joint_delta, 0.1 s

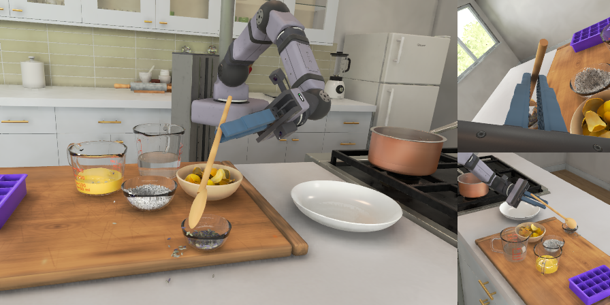R joints 39 52 86 -100 71 -1, 348 -565 171, -32 -94 -13, -68 32 -66, 10. Torso joints 847. Camera 629 -1089 303, -44 85 -27, 88 48 6

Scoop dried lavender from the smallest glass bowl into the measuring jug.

R502523499491503523490
